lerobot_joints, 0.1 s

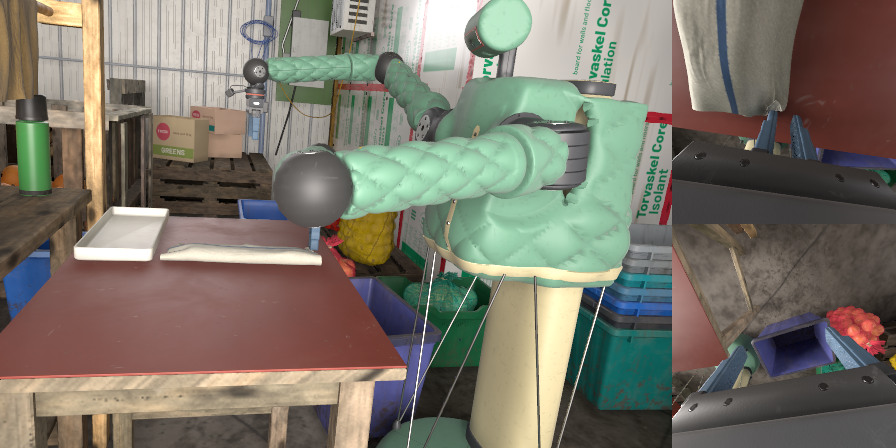R joints 12 112 -14 108 110 -82 12, 567 -684 236, 0 0 -100, 0 -100 0, 110. L joints 84 20 -94 129 -99 89 -77, 469 -95 23, 0 0 -100, -10 -99 0, 20. Torso joints 582. Base. Camera 771 1137 386, -27 -93 -24, -96 26 9
{"right_j1.pos": 11.8, "right_j2.pos": 111.9, "right_j3.pos": -14.2, "right_j4.pos": 108.4, "right_j5.pos": 109.8, "right_j6.pos": -81.7, "right_j7.pos": 12.1, "right_grip.pos": 100, "left_j1.pos": 84.0, "left_j2.pos": 20.1, "left_j3.pos": -94.4, "left_j4.pos": 128.6, "left_j5.pos": -98.8, "left_j6.pos": 88.6, "left_j7.pos": -77.0, "left_grip.pos": 18, "t1.pos": 581.8, "forward.pos": 0.0, "left.pos": 0.0, "turn_left.pos": 0.0}

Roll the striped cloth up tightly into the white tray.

{"right_j1.pos": 11.8, "right_j2.pos": 111.9, "right_j3.pos": -14.2, "right_j4.pos": 108.4, "right_j5.pos": 109.8, "right_j6.pos": -81.7, "right_j7.pos": 12.1, "right_grip.pos": 100, "left_j1.pos": 84.5, "left_j2.pos": 20.0, "left_j3.pos": -93.7, "left_j4.pos": 128.7, "left_j5.pos": -97.9, "left_j6.pos": 89.0, "left_j7.pos": -77.0, "left_grip.pos": 18, "t1.pos": 581.9, "forward.pos": 0.0, "left.pos": 0.0, "turn_left.pos": 0.0}
